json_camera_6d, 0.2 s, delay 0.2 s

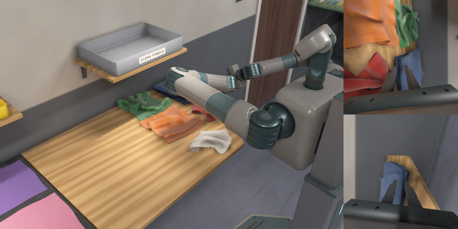R 270 -185 1971, -60 16 78, 42 90 13, 30. L 126 -99 1846, -59 18 79, -43 -89 -12, 30. Base. Camera 1015, 0 -83 -56
{"right": {"position": [0.270, -0.185, 1.971], "rotation": [0.680, -0.407, 0.609, 0.419, 0.898, 0.133], "gripper": 0.030}, "left": {"position": [0.126, -0.099, 1.846], "rotation": [-0.681, 0.408, -0.608, -0.431, -0.895, -0.118], "gripper": 0.030}, "base": [0.000, 0.000, 0.000]}

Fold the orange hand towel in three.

{"right": {"position": [0.284, -0.194, 1.936], "rotation": [0.664, -0.419, 0.619, 0.502, 0.864, 0.046], "gripper": 0.042}, "left": {"position": [0.138, -0.109, 1.811], "rotation": [-0.647, 0.429, -0.631, -0.505, -0.860, -0.067], "gripper": 0.041}, "base": [0.000, 0.000, 0.000]}
